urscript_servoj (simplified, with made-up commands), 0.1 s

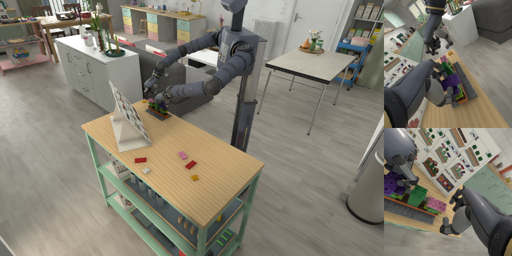R joints 60 31 -76 88 43 -56 38, 610 -82 105, 0 0 -100, 91 41 0, 24, tips 17 20 107, 16 75 108, 6 43 74, -10 40 66, -21 40 59. L joints 72 39 -101 90 95 -21 -16, 544 56 91, 0 -22 -98, -53 83 -18, 16, tips 18 -25 107, 17 -67 108, 6 -45 63, -10 -42 56, -22 -42 51. Torso joints 828. Base. Camera 697 1470 893, -20 -79 -57, -97 23 3
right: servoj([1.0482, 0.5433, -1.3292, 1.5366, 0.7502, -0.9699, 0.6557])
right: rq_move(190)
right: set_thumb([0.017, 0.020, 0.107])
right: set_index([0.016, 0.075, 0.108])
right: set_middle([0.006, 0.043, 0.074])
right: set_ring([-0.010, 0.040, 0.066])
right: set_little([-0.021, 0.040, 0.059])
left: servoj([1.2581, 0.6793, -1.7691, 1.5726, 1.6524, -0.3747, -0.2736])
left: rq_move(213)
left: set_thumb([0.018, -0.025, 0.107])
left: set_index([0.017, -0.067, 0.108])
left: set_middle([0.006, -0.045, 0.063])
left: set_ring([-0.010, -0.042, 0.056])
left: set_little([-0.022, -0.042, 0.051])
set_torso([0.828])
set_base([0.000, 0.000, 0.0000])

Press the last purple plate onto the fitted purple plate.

right: set_thumb([0.016, 0.020, 0.107])
right: set_index([0.017, 0.074, 0.108])
left: servoj([1.2430, 0.6789, -1.7468, 1.5590, 1.6982, -0.3940, -0.3344])
left: rq_move(253)
left: set_thumb([0.018, -0.036, 0.102])
left: set_index([0.019, -0.055, 0.103])
set_base([0.000, 0.000, -0.0005])
